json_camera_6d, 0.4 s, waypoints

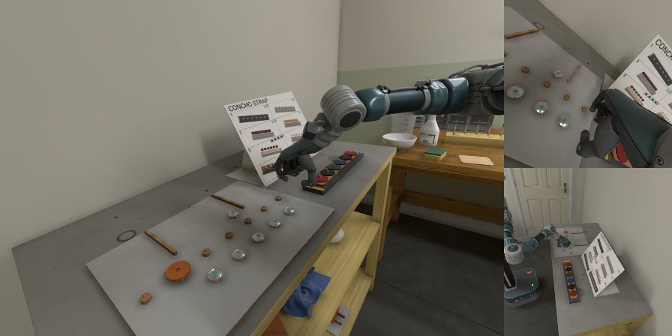R 111 44 602, 8 93 37, -75 -19 63, 24, tips 16 20 106, 16 74 107, 6 43 74, -10 40 66, -21 39 59. Base. Camera 352, -9 -92 -37
{"arm": {"position": [0.111, 0.044, 0.602], "rotation": [-0.653, 0.329, -0.682, -0.753, -0.188, 0.631], "gripper": 0.024, "thumb": [0.016, 0.020, 0.106], "index": [0.016, 0.074, 0.107], "middle": [0.006, 0.043, 0.074], "ring": [-0.010, 0.040, 0.066], "little": [-0.021, 0.039, 0.059]}, "base": [0.000, 0.000, 0.000]}

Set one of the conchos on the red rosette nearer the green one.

{"arm": {"position": [0.094, 0.090, 0.596], "rotation": [-0.652, 0.330, -0.683, -0.754, -0.186, 0.630], "gripper": 0.023, "thumb": [0.016, 0.020, 0.107], "index": [0.016, 0.074, 0.108], "middle": [0.006, 0.043, 0.075], "ring": [-0.010, 0.040, 0.066], "little": [-0.021, 0.039, 0.059]}, "base": [0.000, -0.001, 0.000]}
